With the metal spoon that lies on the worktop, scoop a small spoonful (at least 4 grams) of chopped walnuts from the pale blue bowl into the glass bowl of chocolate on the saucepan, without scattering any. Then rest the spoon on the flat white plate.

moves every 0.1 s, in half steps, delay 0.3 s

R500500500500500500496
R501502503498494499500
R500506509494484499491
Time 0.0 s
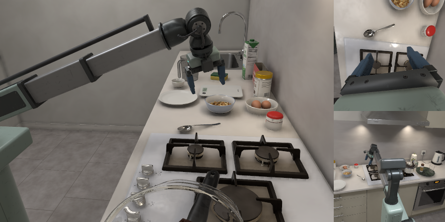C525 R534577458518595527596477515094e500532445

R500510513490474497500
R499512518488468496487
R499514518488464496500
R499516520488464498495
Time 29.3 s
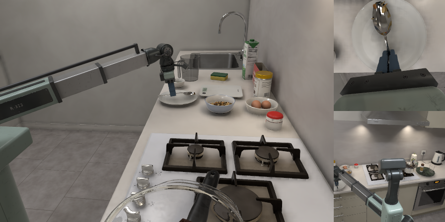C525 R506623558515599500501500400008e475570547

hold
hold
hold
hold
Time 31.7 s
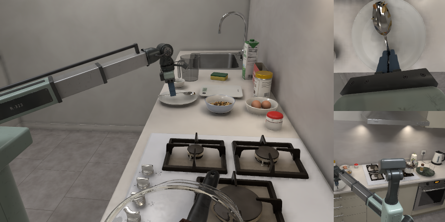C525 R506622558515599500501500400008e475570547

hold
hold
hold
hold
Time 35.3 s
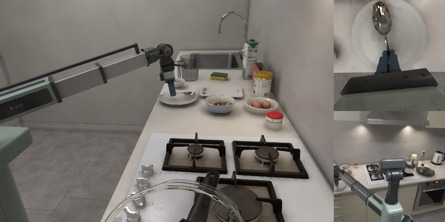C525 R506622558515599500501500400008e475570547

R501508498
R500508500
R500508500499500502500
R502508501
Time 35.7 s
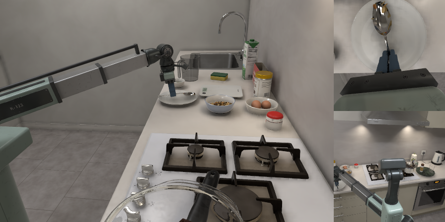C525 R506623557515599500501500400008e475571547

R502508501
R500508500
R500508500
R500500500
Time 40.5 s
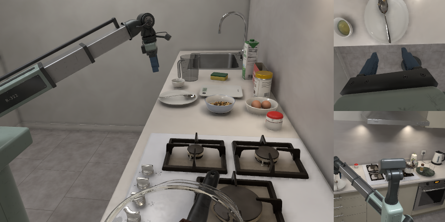C525 R486588557515599500501500400066e457540546

hold
hold
hold
hold
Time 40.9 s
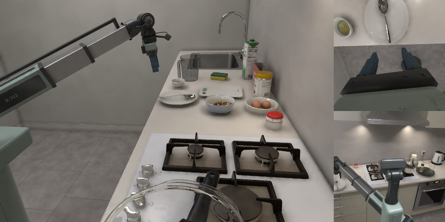C525 R486588557515599500501500400066e457540546

hold
hold
hold
hold
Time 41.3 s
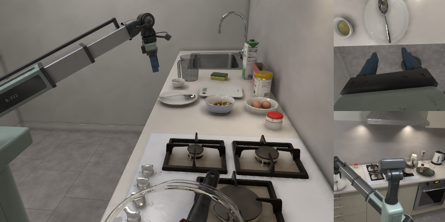C525 R486588557515599500501500400066e457540546

done
